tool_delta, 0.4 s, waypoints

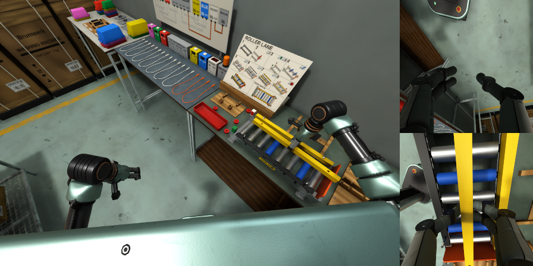R 433 603 335, 0 100 0, 74 0 67, 15, tips 0 -16 144, 12 16 146, -12 16 146. L -290 602 185, -2 98 21, -97 3 -23, 36, tips 0 27 145, 12 -26 146, -12 -26 147. Base. Camera 731, 0 83 56, 100 0 0

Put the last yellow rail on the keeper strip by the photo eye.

R499500500500500500486t500530482i500473487m500473487 L501499499500500501499t500500500i500499500m500500500 B496525490
